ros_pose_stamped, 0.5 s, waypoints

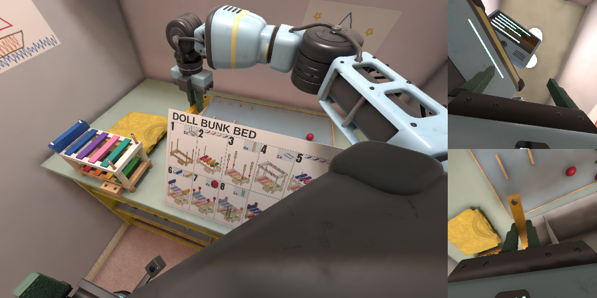R 621 -203 194, -1 0 -100, -87 -50 1, 17. L 225 92 306, 0 -20 98, 77 63 13, 110. Base. Head -30 50. Camera 160 -39 550, 56 -32 -77, -50 -87 0
right_pose: {position: {x: 0.6208, y: -0.2031, z: 0.1944}, orientation: {x: 0.866, y: -0.500, z: -0.004, w: 0.004}}
right_gripper: {position: 0.0171}
left_pose: {position: {x: 0.2247, y: 0.0917, z: 0.3055}, orientation: {x: 0.091, y: 0.041, z: -0.420, w: 0.902}}
left_gripper: {position: 0.1100}
base: {forward: 0.0000, left: 0.0000, turn_left: 0.000}
head: {pan: -0.525, tilt: 0.871}

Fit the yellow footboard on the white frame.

right_pose: {position: {x: 0.6076, y: -0.0064, z: 0.2327}, orientation: {x: 0.901, y: -0.433, z: -0.001, w: 0.001}}
right_gripper: {position: 0.0001}
left_pose: {position: {x: 0.2248, y: 0.0922, z: 0.3058}, orientation: {x: 0.091, y: 0.041, z: -0.420, w: 0.902}}
base: {forward: 0.0002, left: 0.0001, turn_left: 0.000}
